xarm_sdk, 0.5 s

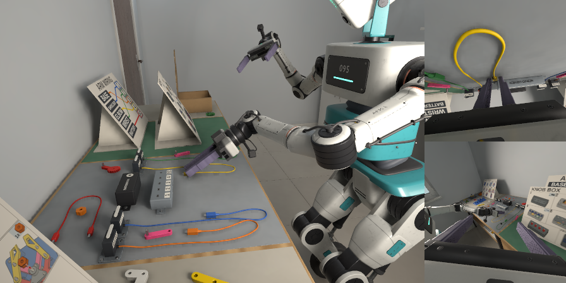R 333 -352 302, 55 76 -33, 67 -65 -36, 128. L 650 2 17, 84 4 -54, -5 100 -1, 22. Base. Camera 684 789 419, -13 -92 -36, -99 16 -4
right.set_servo_cartesian([333.1, -351.8, 302.2, -132.5, -60.3, 2.5])
right.set_gripper_position(850)
left.set_servo_cartesian([650.1, 1.7, 16.7, -179.3, 57.1, -176.5])
left.set_gripper_position(144)
base.move(0.0, 0.0, 0.0)

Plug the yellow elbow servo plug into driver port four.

right.set_servo_cartesian([333.6, -351.8, 301.9, -132.5, -60.3, 2.5])
left.set_servo_cartesian([650.2, 1.7, 15.8, -179.6, 56.6, -176.8])
left.set_gripper_position(0)
